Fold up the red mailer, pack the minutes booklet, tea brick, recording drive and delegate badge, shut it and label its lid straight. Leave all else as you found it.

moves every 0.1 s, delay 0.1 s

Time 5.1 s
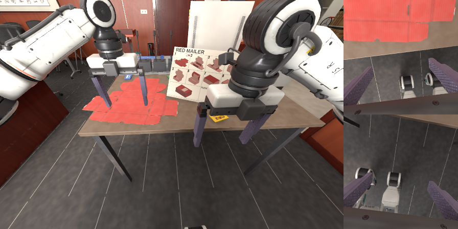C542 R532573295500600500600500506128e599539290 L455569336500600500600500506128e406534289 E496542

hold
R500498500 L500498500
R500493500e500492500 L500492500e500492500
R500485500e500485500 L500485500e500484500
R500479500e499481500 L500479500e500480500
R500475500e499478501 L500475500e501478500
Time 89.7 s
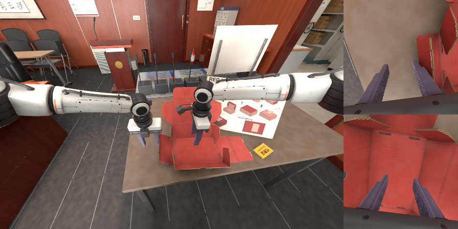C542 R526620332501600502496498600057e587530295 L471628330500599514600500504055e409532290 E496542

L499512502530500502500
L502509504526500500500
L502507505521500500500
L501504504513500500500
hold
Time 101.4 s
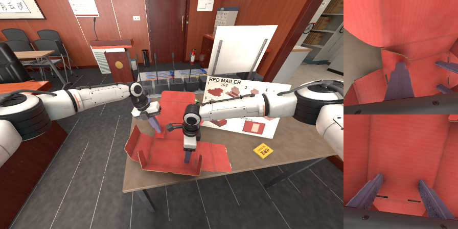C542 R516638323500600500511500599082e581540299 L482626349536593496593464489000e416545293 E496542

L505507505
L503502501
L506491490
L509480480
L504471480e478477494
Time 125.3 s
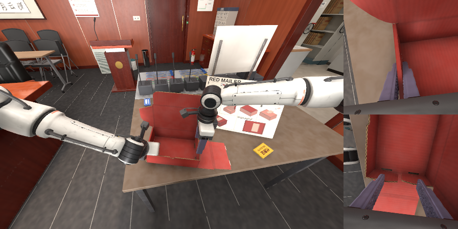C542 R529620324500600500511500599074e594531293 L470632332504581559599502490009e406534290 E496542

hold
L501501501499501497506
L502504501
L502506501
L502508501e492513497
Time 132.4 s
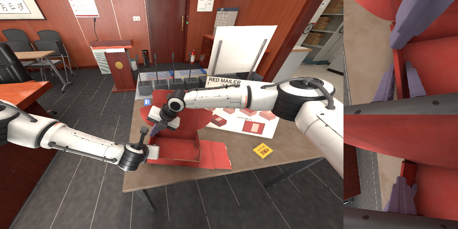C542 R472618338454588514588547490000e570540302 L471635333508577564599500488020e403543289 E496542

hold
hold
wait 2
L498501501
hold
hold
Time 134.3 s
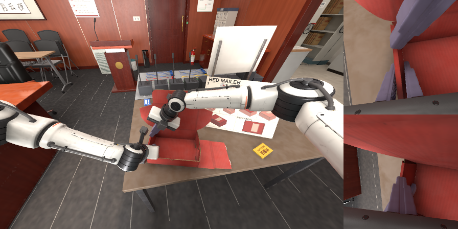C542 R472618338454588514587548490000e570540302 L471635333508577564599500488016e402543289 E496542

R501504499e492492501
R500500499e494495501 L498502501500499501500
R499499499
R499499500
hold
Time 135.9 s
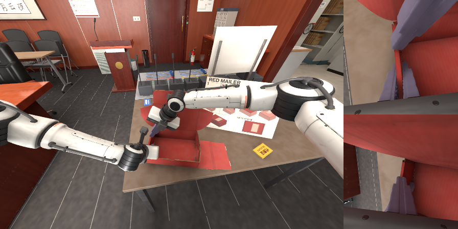C542 R472618338454588514588547490000e570540302 L471635333507577564599500489009e403543289 E496542

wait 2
R505524500 L500502500500500500508
R505526500
R506528500 L500502500501500500500
R506529500 L500502500502500500500
L500503500504500499500
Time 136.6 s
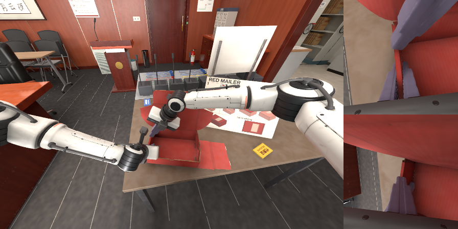C542 R472619338454587514587548490000e570540302 L471635333507576564599500489009e402544289 E496542

L500504500505500499500
L500506499504500500500
L500506499503500500500
L500506499502500499500
hold
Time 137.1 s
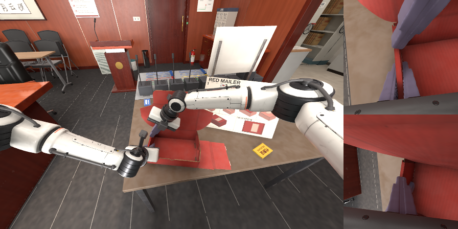C542 R472619338453587514587548490000e570541302 L471635334508571570599500489010e402546288 E496542

hold
hold
hold
R505516500 L500505499500500500490
R506503500e496491501 Le501504500
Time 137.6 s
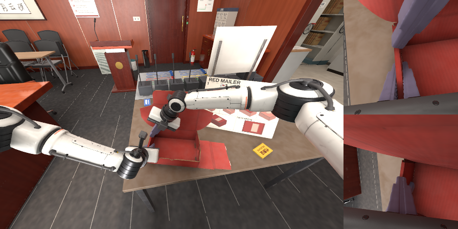C542 R472619338453587514587548490000e570541302 L471635334508571570599500489009e402547288 E496542

R508484499 Le501499501
R509465498501499497500
R523468495500497496500
R539482493498495494500 L500503499
R548490491497494493500e531489490 L500501500
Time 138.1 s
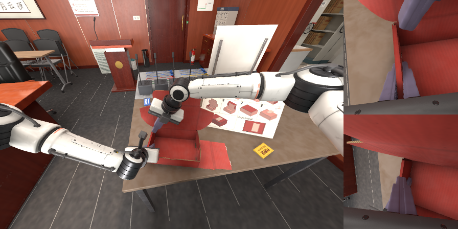C542 R479608336459590513590542491000e575532300 L471635333508571570599500489009e403546288 E496542

R551492489496493493500e532490488 L499497500
R552493489496493493500e531493487 L496493500500499500500
R552494489496494494500e532496485 L494489500500497500500
R552496491497494495500e532497483 L491490500500496500500
R552499494497495497500e532500481 L488493498500495499500
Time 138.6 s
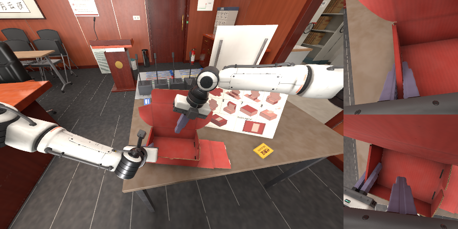C542 R506603330469595503595531500000e593528293 L469633332506571570600500491009e402544287 E496542

R551505499497497501500 L486494497500495499500
R551510503498499505500 L487494498500495500500
R552512505499499507500 L488495498500495500500
R551513506500500508500 L488495497501495500500
R548516506500500508500e524513474 L490496498501496500500
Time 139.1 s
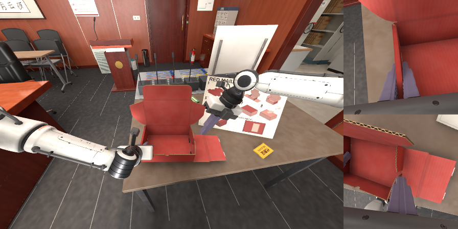C542 R535605329464593498593536504000e612533278 L462629331500571570600500500009e398542285 E496542

R545520505499500508500 L494498499500497500500
R540529504499500508500
R535537503500500508500
R526533502500500507500 L500500500
R519525501500500505500
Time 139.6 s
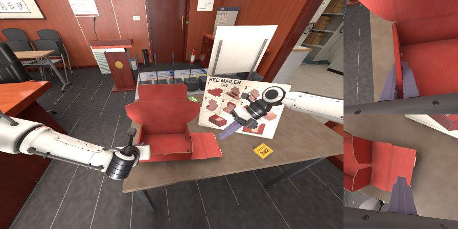C542 R559620332449586498586551504000e622543267 L459628331496571570600500505009e397542285 E496542

R510514501
hold
L500500500500500499500
hold
R500502500
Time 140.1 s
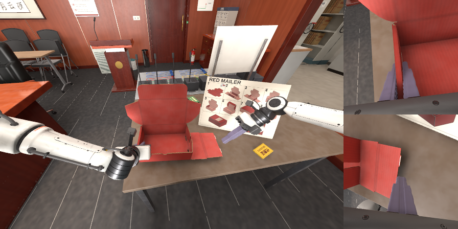C542 R564626332445584498584555504000e622546266 L459628331497571570600500505009e397542285 E496542

R499511500
R498521500
R496522500
R493518499e496505505
R489511499500500501500e496501506
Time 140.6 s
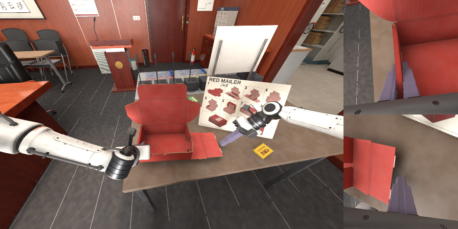C542 R563634332445584497584555504000e621549267 L459628331497571570600500505009e397542284 E496542

R488504499500501502500 L500501500
R491500500500500504500 L500505500
R495498500500500506500 L500511500
R496493500500500507500 L500514500e505507502
R494487499500500507500 L501513499e504506502
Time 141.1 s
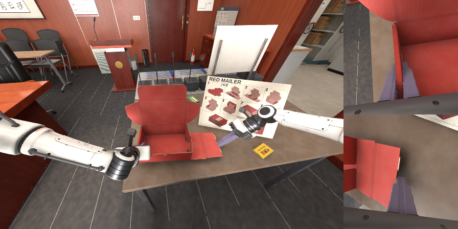C542 R558635332441580498580560503000e620550269 L459630331497571570600500505009e397544284 E496542

R490482499500500506500 L501510500e502509500
R486479499499500504500 L501508500e499511498
R482476499499500503500 L502505500e497511497
R479476499500500503500 L501504500e498510497
R478479499 Le498506498
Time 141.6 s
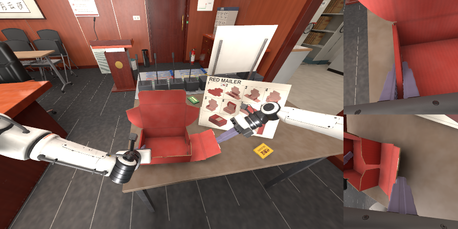C542 R552625332433574497574567503000e621548267 L459635331497571570600500505009e397548284 E496542

R479483499
R484489499
R489494500
R494497500
hold
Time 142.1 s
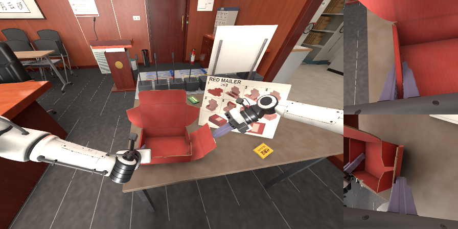C542 R543617331432573498573568503000e620546269 L459635331497571571600500505009e397549284 E496542

hold
hold
R498502501500500500540
R495501501500500500540
R488498501500500500540
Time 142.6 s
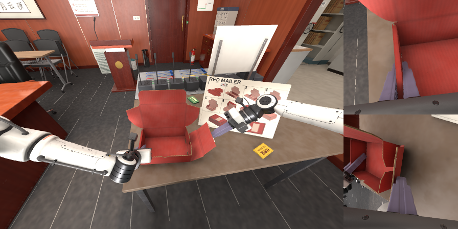C542 R542617331432573497573568503000e620546269 L459635331497571571600500505009e396550284 E496542

R480494500500500500540
R474495499500500500532
R472497499
R473500499500500498500
R475502499500500496500e488493515
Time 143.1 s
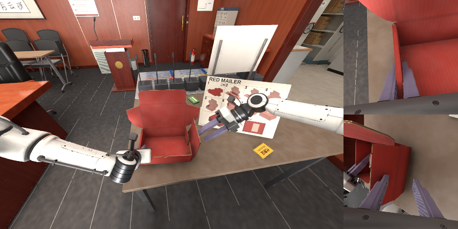C542 R531615331432573497573568503055e617546273 L459635331497571571600500505009e397550284 E496542

R477505499500500494500
R479506499500500491500
R480506499500500487500
R480506499501500483500
R484510499501499476500
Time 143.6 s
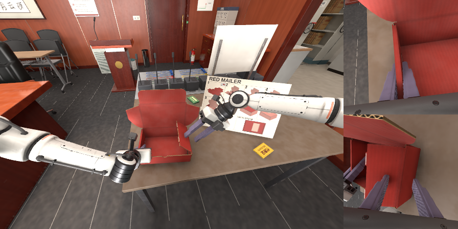C542 R519617331444583498583556503055e609540282 L459635331497571571600499505009e396549284 E496542

R491516499501499469500
R497519500502500468500
R501519501504501472500e444481521
R503517502514501482500
R504515502525501492500
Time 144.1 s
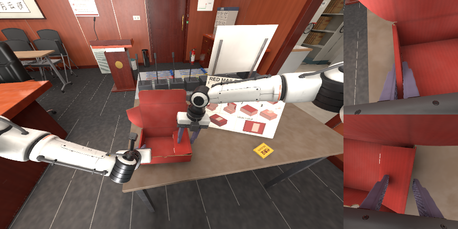C542 R514625330492600501600508504055e581529298 L459635331497571571600500505009e397549284 E496542

R504514501529500498500
R502513502529500501500
R499511504526500502500e500525504
R498509505521500502500e505540503
R499505505513500501500e503527502
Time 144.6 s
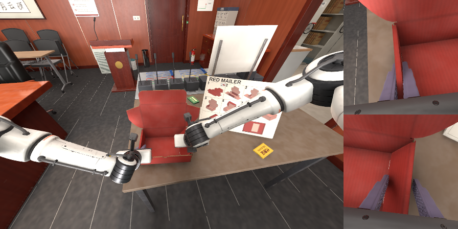C542 R515632331498587549600500505055e577529299 L460635331497571571600500505009e397550284 E496542

R500501503e500509501
Re500502500
hold
hold
R505498503500500500460
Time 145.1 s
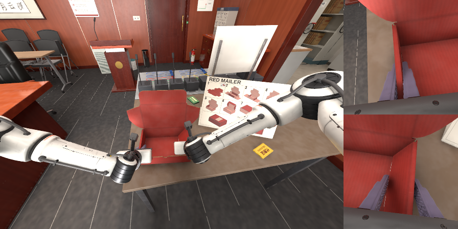C542 R515633332497581559600500505056e578536299 L460635331497571571600500505009e397550284 E496542

R509498503500500500460e514504496
R509498503500500500460e514505496
R507498502e511505497 Le500503499
R504498501500500500461
hold
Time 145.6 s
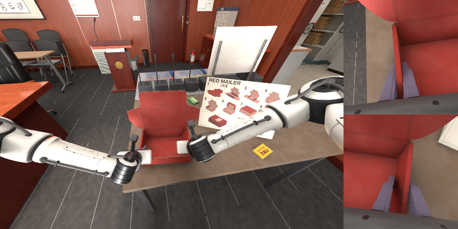C542 R517633333496581559600501505026e583538298 L460636331498570571600499504009e397551284 E496542

R502499501
hold
hold
hold
hold
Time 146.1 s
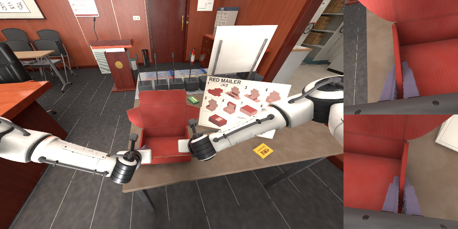C542 R519632333497581558600500504009e584538297 L460636331497570571600499505009e397550284 E496542

L498502499499500501521
R499501500 L498500499
R499502500
R500502500501500500500 L499498500499501500500
R500502500 L500489500495501500500
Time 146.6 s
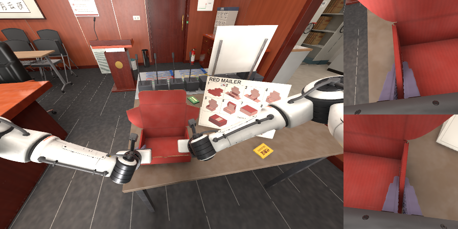C542 R518632333497581558600500505009e584538297 L459635331497571571600500505021e397550284 E496542

R500503500 L500477500489500500500
L500464501484499499500
L499456500481500499500e494450495
L500460499482500499500e497458495
L501470500486500499500e500474496
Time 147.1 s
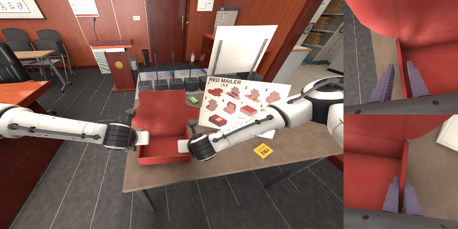C542 R518632333497581558600500505009e584538298 L459618331498586551600500504030e393534282 E496542

L501485500
L501495501498500500500
hold
hold
hold
hold
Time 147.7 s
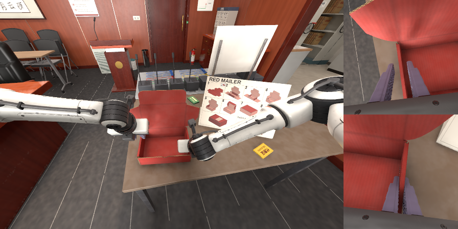C542 R518632333497581559600500505009e584538297 L460612331498591542600500505030e393527281 E496542

L500500499
hold
hold
hold
L509497502498500497470
L519495503496501494500
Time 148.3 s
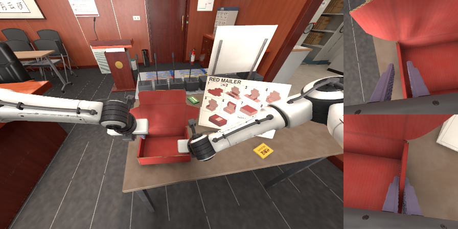C542 R518632333497581559600500505009e584538297 L460612330498591542600500505030e393527281 E496542

L534497506493502491500
L547499508491502487500
L554499509490502485500e521511514
L554499510491503484500e522511513
L554499510491503484500
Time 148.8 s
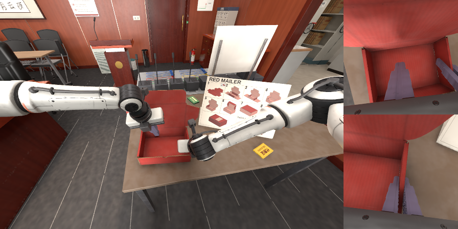C542 R518632333497581559600500505009e584538297 L483610334520594527598479503000e401530286 E496542

L553499510490503485500
L553501509492502487500
L551505507494501489500
L542508504497501493500
L529509503e523506505
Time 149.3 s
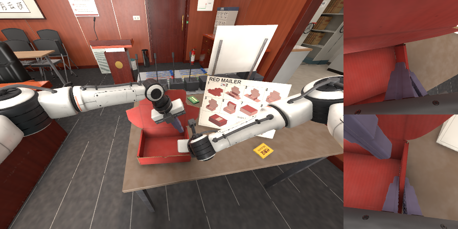C542 R518632333497581559600500505009e584538297 L512611338542590510590457505000e417541293 E496542

L515506502
hold
L500501500
hold
L500501500
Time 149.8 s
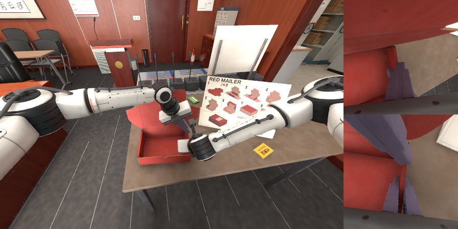C542 R518632333497581559600500505009e584538297 L518613338544589511590456504000e424542294 E496542

L499506501500499500500
L498511501500498500500
L498512501
L499511500
L499511500
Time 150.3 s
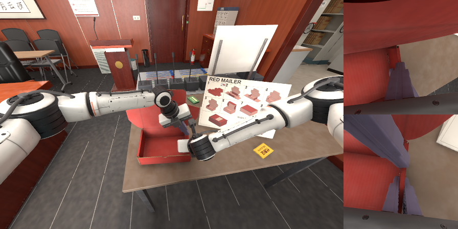C542 R518632333497581559600500505009e584538297 L517618339543589511590456506000e424544294 E496542

L498512500
L497516500
L496520500
L496521500
L496522500
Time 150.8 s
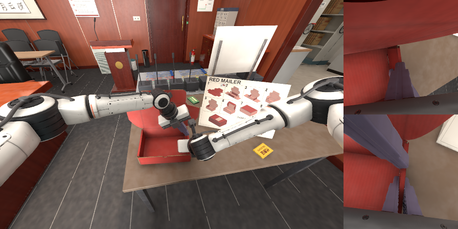C542 R518632334497581559600500505009e584538298 L517618339546588512588453505000e423546295 E496542

hold
hold
hold
hold
hold
